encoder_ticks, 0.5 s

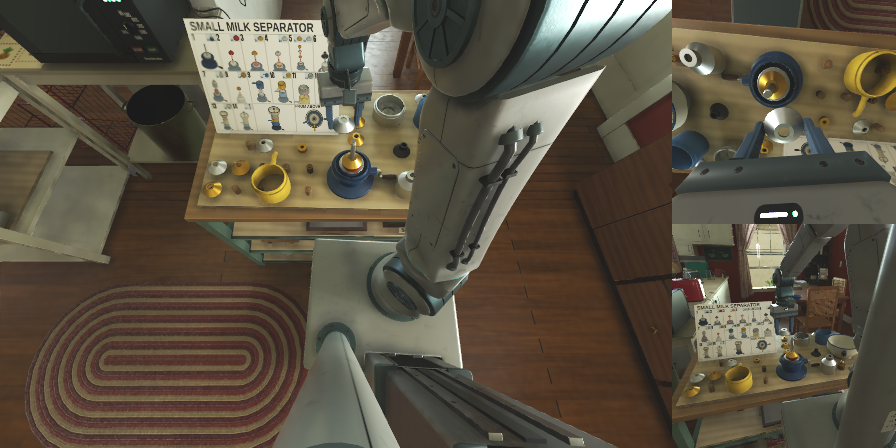R joints -45 11 -25 116 5 54 6, 436 158 212, 0 -1 -100, -21 98 -1, 56. Torso joints 453. Base. Head 3 69. Camera -21 153 678, 36 2 -93, 5 -100 0
1535,2171,1769,3371,2106,2662,2115,56,453,0,0,2048,2082,2831

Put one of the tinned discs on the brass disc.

1532,2092,1764,3461,2070,2648,2130,52,453,0,0,2048,2082,2831
